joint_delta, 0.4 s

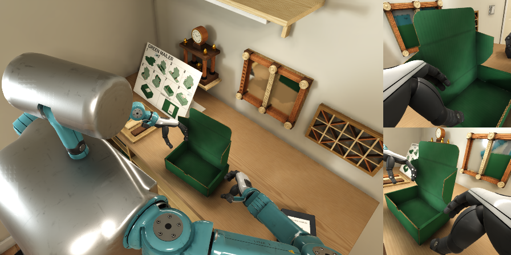R joints 83 64 -122 113 32 -1 80, 395 -170 138, -13 57 -81, 92 37 12, 58, tips 15 10 124, 21 83 126, 4 83 125. L joints 21 38 -32 101 67 -47 11, 452 121 125, -11 -56 -82, -92 37 -13, 58, tips 15 -11 124, 21 -83 125, 4 -83 125. Torso joints 443. Base. Camera -79 -398 1000, 53 44 -73, 64 -77 0

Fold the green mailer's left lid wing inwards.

R521389514560463318453501t499500500i500500500m500500500 L394555595503647569492501t500500500i500500500m500500500 B500500500
